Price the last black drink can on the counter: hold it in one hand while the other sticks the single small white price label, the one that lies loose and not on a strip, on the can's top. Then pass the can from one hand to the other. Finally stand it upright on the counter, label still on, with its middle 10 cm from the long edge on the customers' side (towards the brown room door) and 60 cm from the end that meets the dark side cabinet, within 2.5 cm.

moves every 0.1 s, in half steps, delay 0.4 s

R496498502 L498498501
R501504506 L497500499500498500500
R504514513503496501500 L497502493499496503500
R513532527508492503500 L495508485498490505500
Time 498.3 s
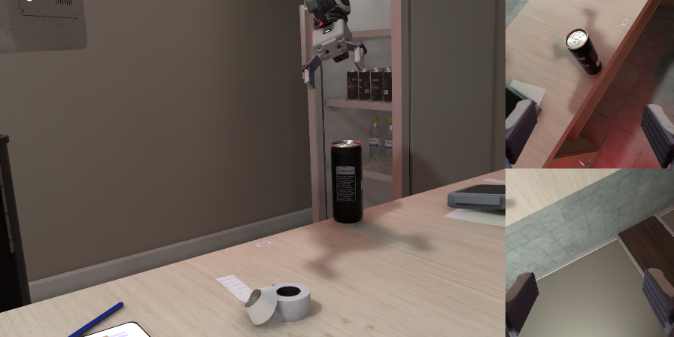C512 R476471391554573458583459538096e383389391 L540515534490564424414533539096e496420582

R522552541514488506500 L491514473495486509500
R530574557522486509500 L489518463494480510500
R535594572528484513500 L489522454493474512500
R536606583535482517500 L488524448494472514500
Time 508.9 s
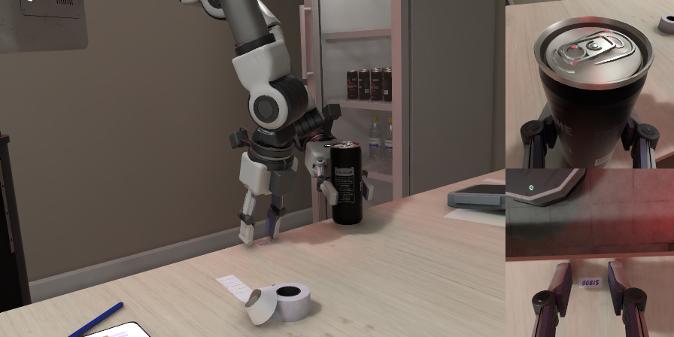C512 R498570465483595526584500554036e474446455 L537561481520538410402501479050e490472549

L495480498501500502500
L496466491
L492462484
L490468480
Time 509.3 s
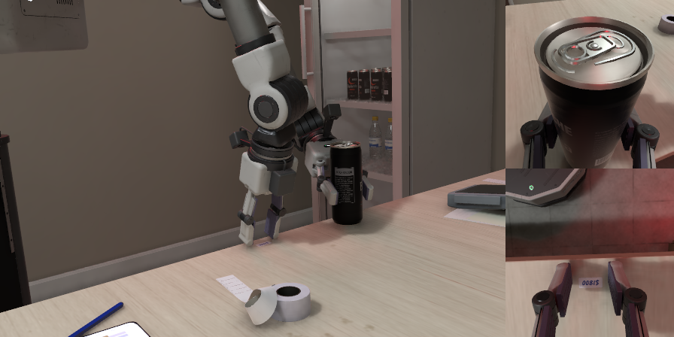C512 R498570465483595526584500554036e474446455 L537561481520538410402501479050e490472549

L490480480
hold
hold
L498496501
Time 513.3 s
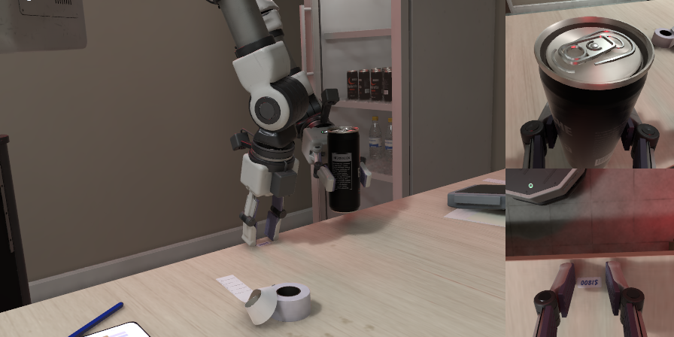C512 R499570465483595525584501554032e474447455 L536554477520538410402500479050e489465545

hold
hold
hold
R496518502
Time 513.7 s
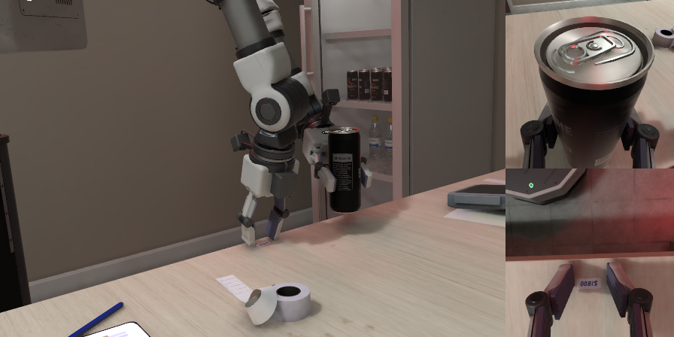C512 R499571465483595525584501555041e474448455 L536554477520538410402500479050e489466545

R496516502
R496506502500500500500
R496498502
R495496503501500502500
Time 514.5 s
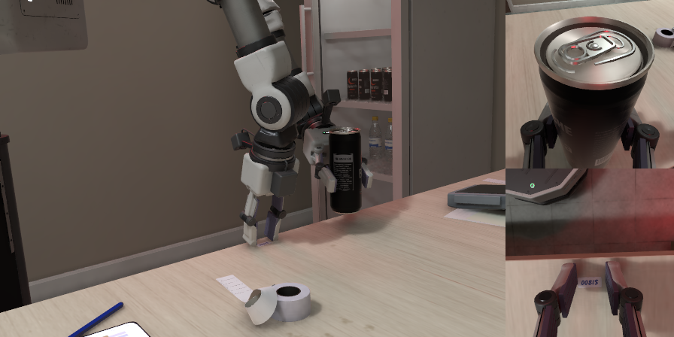C512 R499570464482595524584502554031e474447456 L536554477520538410402500479050e489465545

R498506501
hold
R498498501500500500500
L498496501
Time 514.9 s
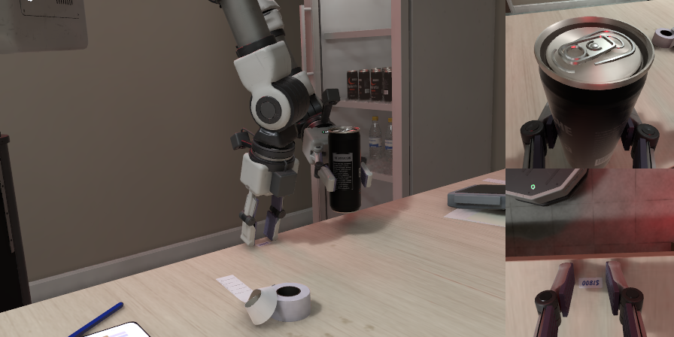C512 R498570465482595525584502554032e474447455 L536554477520538410402500479050e490465545

hold
hold
hold
R496502502
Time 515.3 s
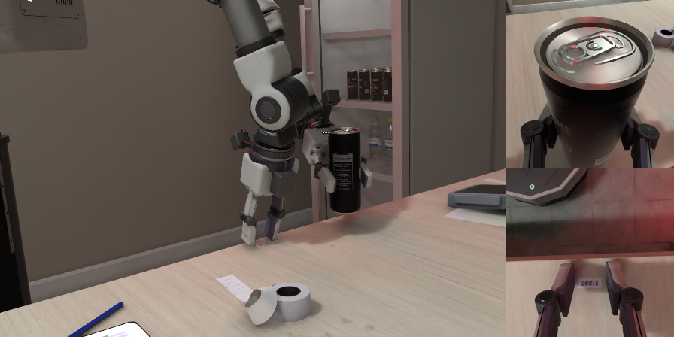C512 R498570465482595525584501554032e474447455 L536554477520538410402500479050e489465545

R496506502498500501500
R496512502 L496498502
R496516502
hold
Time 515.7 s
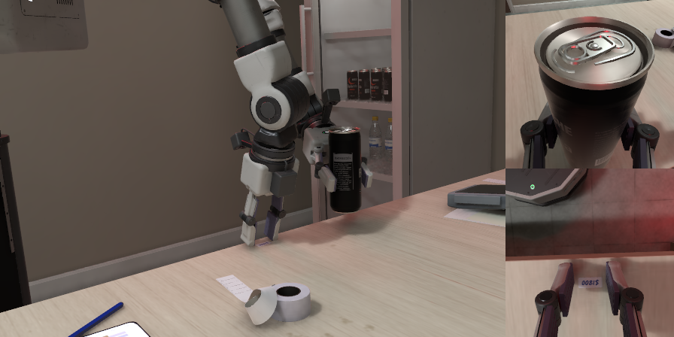C512 R498570465482595525584502554032e474447455 L536554476520538410402500479050e489465545

R496516500
hold
hold
R494518501
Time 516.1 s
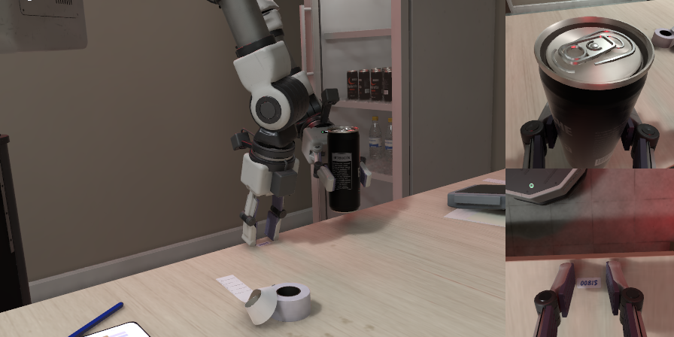C512 R499570465483595525584501554032e474447455 L536554477520538410402500479050e489465545

R493520499
R493520499501500502500
hold
hold
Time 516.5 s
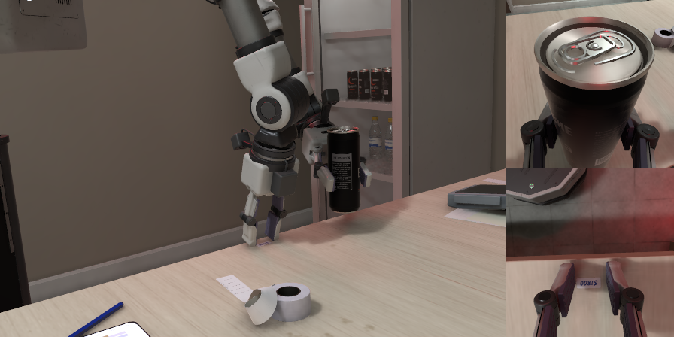C512 R499570465483595525584501554033e474447455 L536554477520538410402500479050e489465545

hold
R494520501498500501490
R494520501498500501490
R493520499499500503490
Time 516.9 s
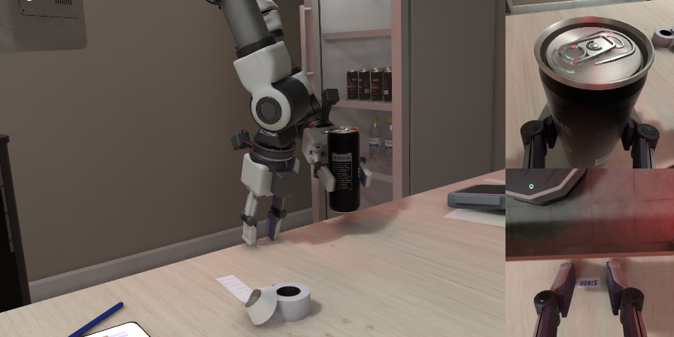C512 R499570465482595525584501554032e474448455 L536554477520538410402500479050e489465545

hold
hold
R488522497499500503500
hold
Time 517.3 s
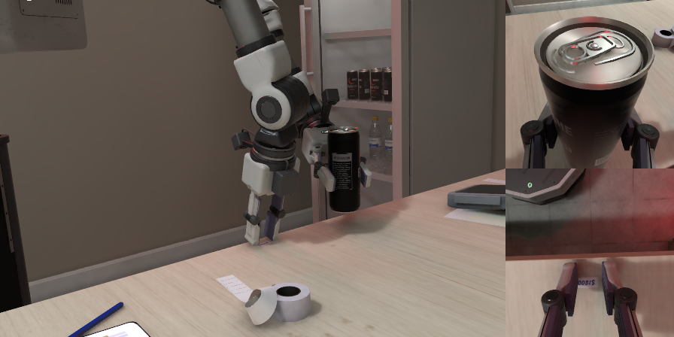C512 R499570465483595525584500554023e474447455 L536554477520538410402500479050e489465545

hold
hold
R499500498500500500500
hold
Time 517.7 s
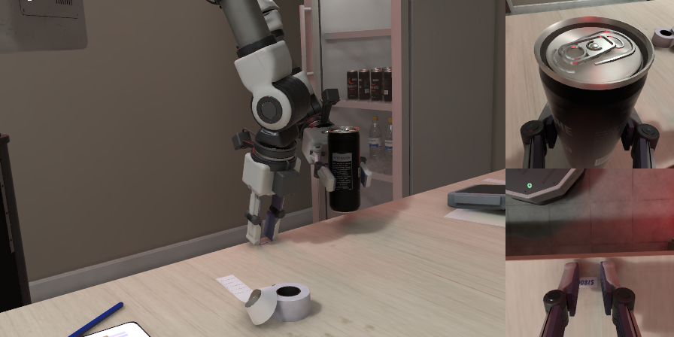C512 R499570465483595525584500555021e474447455 L536554477520538410402500479050e489465545

hold
hold
R496500500 L495496503
R496500502500500500514
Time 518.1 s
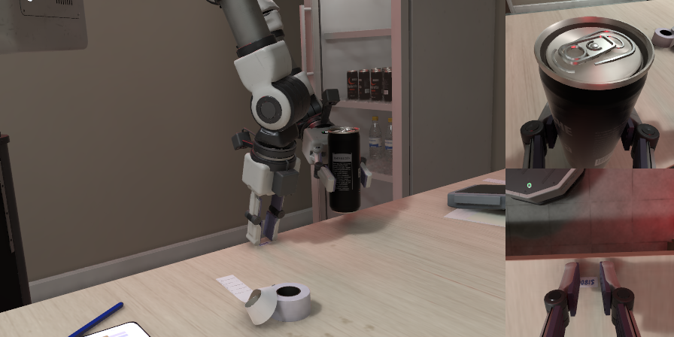C512 R499570465484595525584500555020e474447455 L536554477520538410402500479050e489465545

R496498502
R496496502 L498498501
R492496502
R487496502499500503500
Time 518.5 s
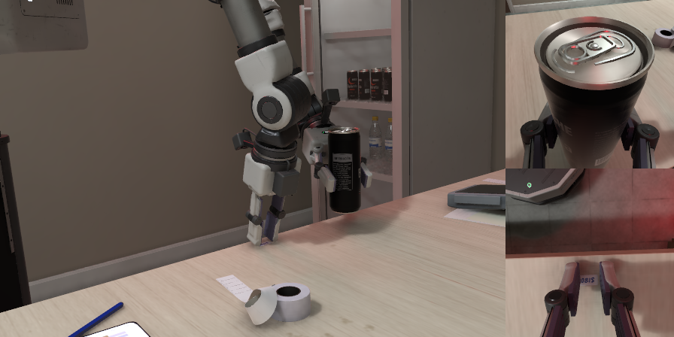C512 R500570465483595525584500555020e474447455 L536554476520538410402500479050e489465544

hold
hold
hold
R498502501500498500496
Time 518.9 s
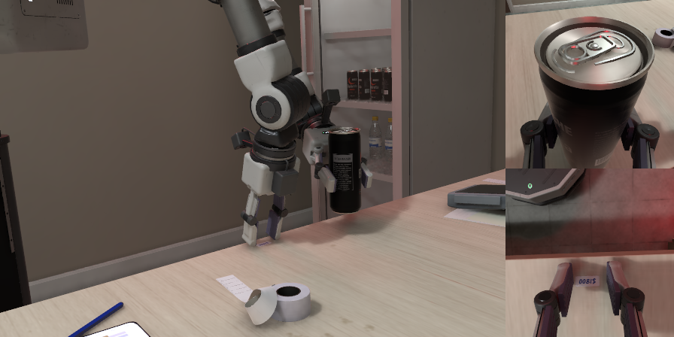C512 R499570465483595525584500554034e474446455 L536554476520538410402500479050e489465545

R500504500
R498506501
R498508501
R498510501
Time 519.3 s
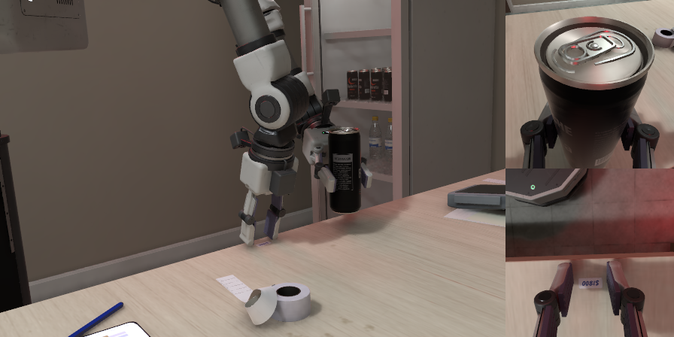C512 R498570465482595525584502554034e474446456 L536554476520538410402500479050e489465545

R497510499500500500500
hold
hold
hold
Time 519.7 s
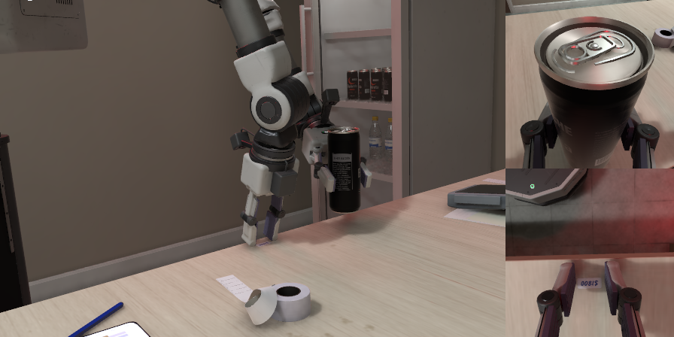C512 R499570465482595525583501555029e474447455 L536554476520538410402500479050e489465545

R495508498500500500500
R496508495
hold
L498496501
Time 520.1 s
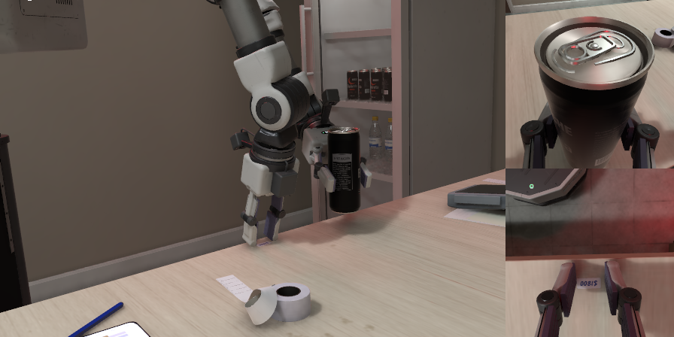C512 R499570465482595525583501555029e474447455 L536554477520538410402500479050e489465545

hold
hold
hold
R497504499
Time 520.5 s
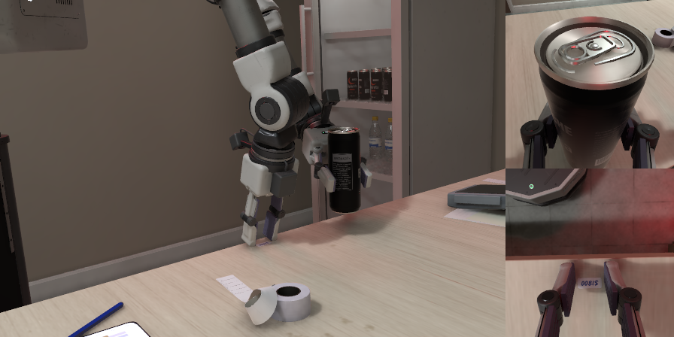C512 R498570465483595526583500556029e474447455 L536554477520538410402500479050e489465545

R497498499
hold
R497498499
hold
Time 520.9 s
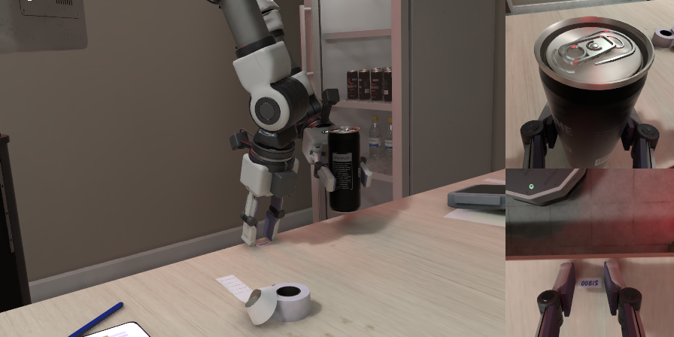C512 R498570465483595526583500556029e474447455 L536554477520538410402500479050e489465545

hold
hold
hold
R497498504
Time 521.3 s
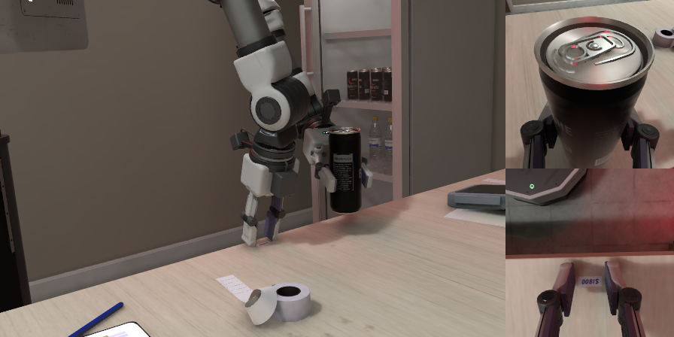C512 R498570464482595526583501555030e474447455 L536554476520538410402500479050e489465545

hold
hold
hold
R498500501501502497500
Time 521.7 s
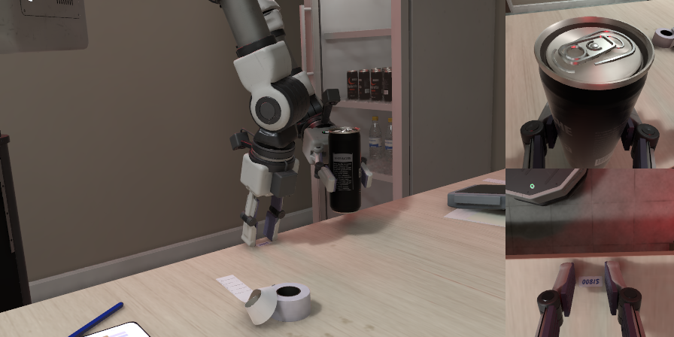C512 R498570464482595525583501555030e474447455 L536554476520538410402500479050e489465545

hold
R497500499
hold
hold
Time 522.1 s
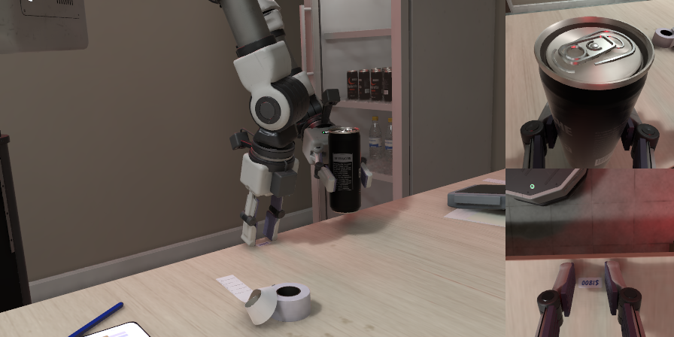C512 R498570465482595525583501555030e474447455 L536554477520538410402500479050e489465545

R498502501
hold
R498502501498500501500
hold
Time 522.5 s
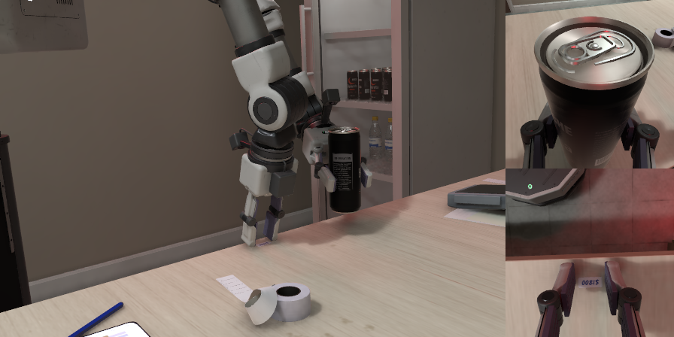C512 R498570464483595526584500554030e474446455 L536554477520538410402500479050e489465545

R498502501500500500500
hold
hold
hold
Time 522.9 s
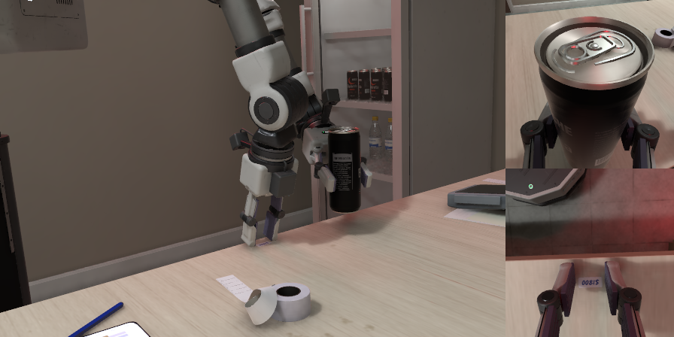C512 R498570464483595525584501554030e474447455 L536554477520538410402500479050e489465545

R498502501500500500490
R498502501500500500490
R498502501500500500490
hold
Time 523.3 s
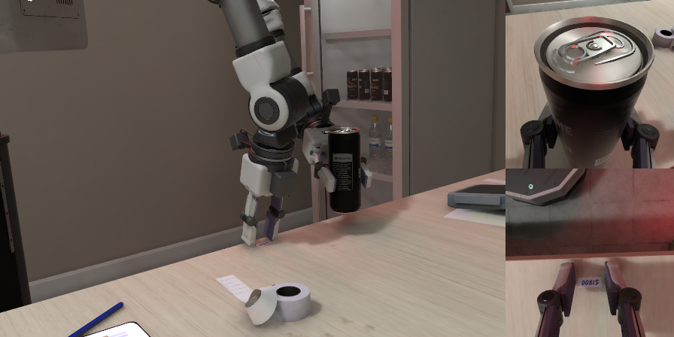C512 R498570464483595526584500555029e474447455 L536554476520538410402500479050e489465545

R496504502500500500503
hold
hold
R496500502500500500509
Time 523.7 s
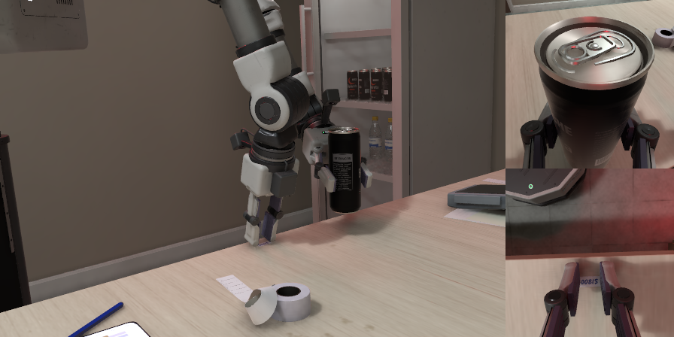C512 R499570464483595526584500555020e474447455 L536554477520538410402500479050e489465545

R496496502
R496494500499500503500
R495496498
R496500500
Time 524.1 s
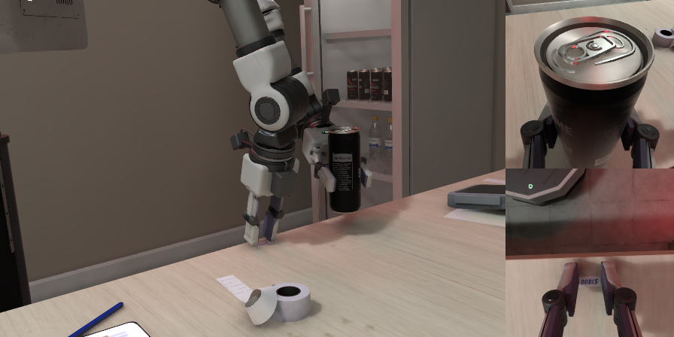C512 R499570464483595526584500555025e474447455 L536554477520538410402500479050e489465545

R496504500
R496502500
R493502499
R493502499498500501500
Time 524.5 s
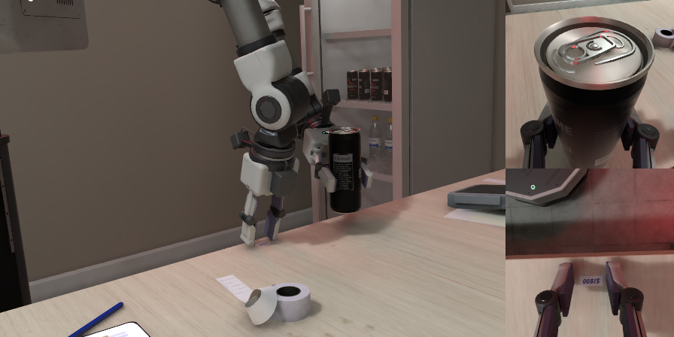C512 R498570464482595525584501555032e474446455 L536554476520538410402500479050e489465545

R492502497
hold
R493502499
hold
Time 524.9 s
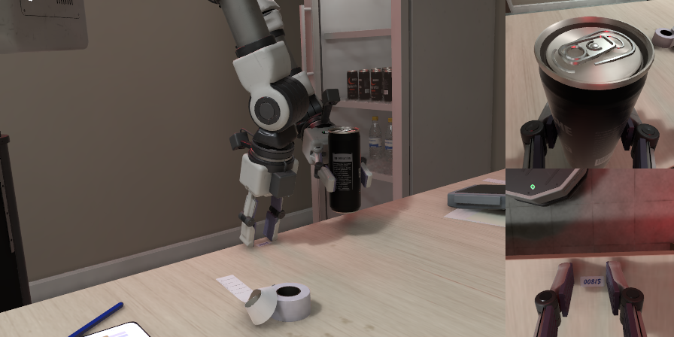C512 R498570464482595526584501555032e474447455 L536554477520538410402500479050e489465545

hold
R493502499
R490502498
hold
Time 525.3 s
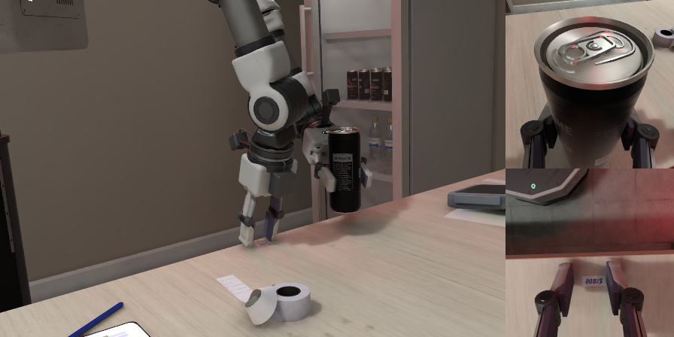C512 R498570464482595525584501555032e474446454 L536554477520538410402500479050e489465545

hold
hold
hold
R494500501
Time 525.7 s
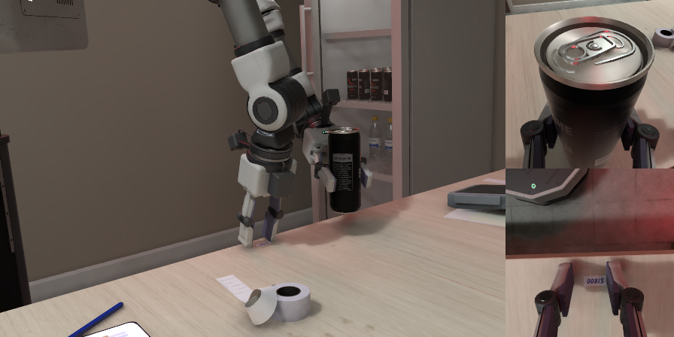C512 R497570463482595525584501555033e474446454 L536554477520538410402500479050e489465545

R494498501
hold
R496496502
hold
R498494501
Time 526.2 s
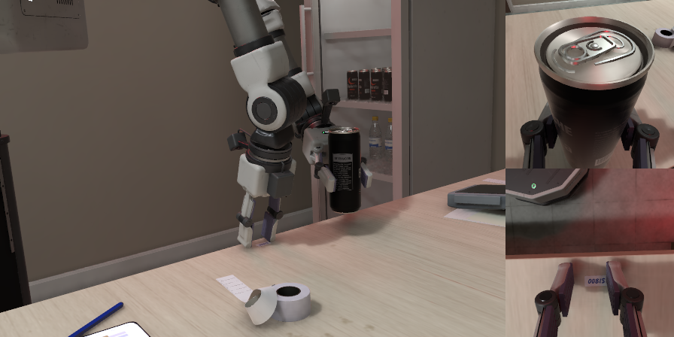C512 R497570463482595525584501555032e474446454 L536554477520538410402500479050e489465545

hold
hold
hold
R499496503500510500482
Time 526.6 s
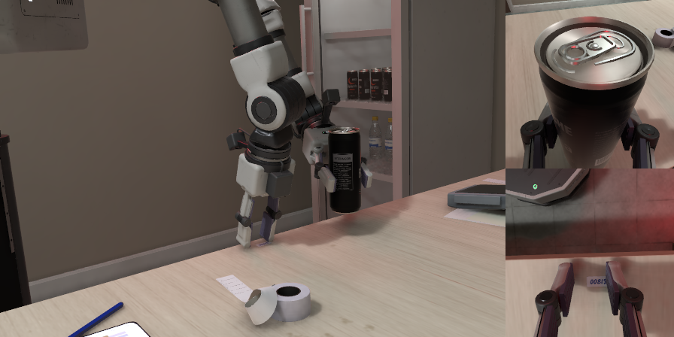C512 R497570463482595525584502555032e474446454 L536554476520538410402500479050e489465545

R499492503500522500500
R502488504500540500500
R502488504502554499500
R504490503501564497500
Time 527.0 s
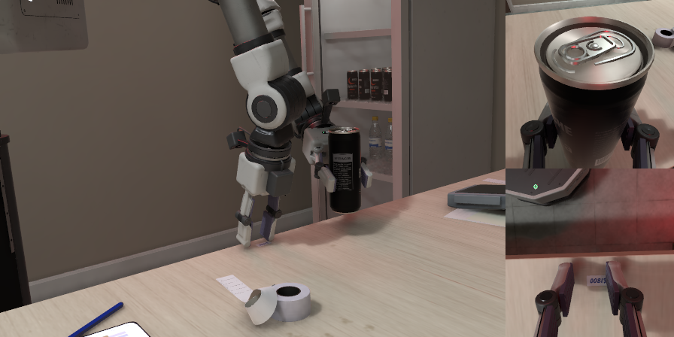C512 R497570463482595525584502554032e474446454 L536554476520538410402500479050e489465545

R504494503499572498500
R504498503500576500500
R504500503500576500500
R505498502502576499500
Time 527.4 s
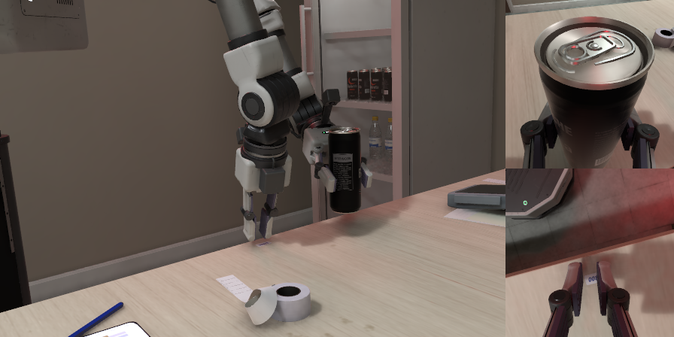C512 R498568464490595529596502529014e474443453 L536554476520538410402500479050e489465545

R505498502501576497500
R504498503499576498500
R502500504499576498500
R502502504500570500500
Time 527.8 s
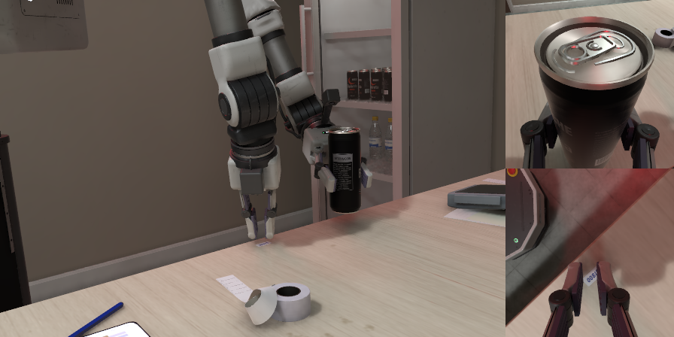C512 R499568464505595530598501479014e474440452 L536554476520538410402500479050e489465545

R501504502500558500500
R498506501500542500500
R498508501499530498500
hold
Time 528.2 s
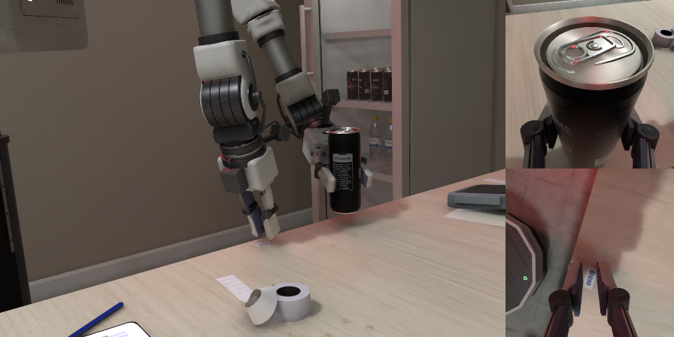C512 R500568464520595524575501434014e474439454 L536554476520538410402500479050e489465545

hold
hold
R496500502500500500500
R498502501
